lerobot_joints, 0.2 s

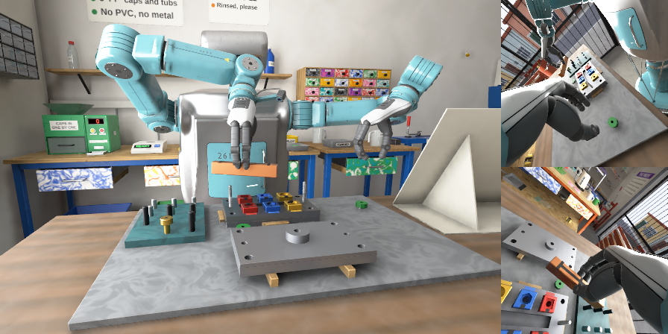R joints 129 13 -98 110 80 -96 114, 479 -31 1036, 3 -2 -100, 94 -35 3, 14, tips 15 33 124, 23 62 126, 6 62 125. L joints 106 75 -77 105 126 -84 -51, 429 306 1035, 0 0 -100, -8 100 0, 41, tips 15 -18 124, 23 -74 126, 7 -74 125. Torso joints 232. Base. Camera 1033 -118 1136, -96 18 -19, 18 98 0
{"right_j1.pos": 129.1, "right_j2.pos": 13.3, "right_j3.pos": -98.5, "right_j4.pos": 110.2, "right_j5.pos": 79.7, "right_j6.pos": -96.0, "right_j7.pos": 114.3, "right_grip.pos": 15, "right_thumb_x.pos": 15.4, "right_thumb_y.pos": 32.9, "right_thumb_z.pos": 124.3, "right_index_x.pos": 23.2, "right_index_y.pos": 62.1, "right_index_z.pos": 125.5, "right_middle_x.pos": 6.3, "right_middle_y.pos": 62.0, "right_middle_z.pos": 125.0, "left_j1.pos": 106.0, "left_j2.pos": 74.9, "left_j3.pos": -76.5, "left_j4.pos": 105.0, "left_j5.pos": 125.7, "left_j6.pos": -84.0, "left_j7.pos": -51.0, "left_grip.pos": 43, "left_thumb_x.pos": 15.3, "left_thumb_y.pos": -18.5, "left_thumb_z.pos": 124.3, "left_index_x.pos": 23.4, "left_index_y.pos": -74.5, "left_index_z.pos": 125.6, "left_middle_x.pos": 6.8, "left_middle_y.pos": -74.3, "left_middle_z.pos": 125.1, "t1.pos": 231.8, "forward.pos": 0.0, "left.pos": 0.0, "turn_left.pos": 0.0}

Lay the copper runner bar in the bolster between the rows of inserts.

{"right_j1.pos": 127.1, "right_j2.pos": 9.3, "right_j3.pos": -95.9, "right_j4.pos": 115.5, "right_j5.pos": 76.6, "right_j6.pos": -92.3, "right_j7.pos": 112.5, "right_grip.pos": 0, "right_thumb_x.pos": 18.3, "right_thumb_y.pos": 59.2, "right_thumb_z.pos": 113.4, "right_index_x.pos": 21.0, "right_index_y.pos": 46.6, "right_index_z.pos": 119.7, "right_middle_x.pos": 5.6, "right_middle_y.pos": 49.2, "right_middle_z.pos": 119.2, "left_j1.pos": 106.3, "left_j2.pos": 75.0, "left_j3.pos": -76.4, "left_j4.pos": 105.1, "left_j5.pos": 125.8, "left_j6.pos": -84.2, "left_j7.pos": -50.8, "left_grip.pos": 43, "left_thumb_x.pos": 14.6, "left_thumb_y.pos": -17.7, "left_thumb_z.pos": 124.3, "left_index_x.pos": 23.4, "left_index_y.pos": -74.4, "left_index_z.pos": 125.6, "left_middle_x.pos": 6.8, "left_middle_y.pos": -74.4, "left_middle_z.pos": 125.1, "t1.pos": 229.7, "forward.pos": 0.1, "left.pos": 0.0, "turn_left.pos": 0.0}
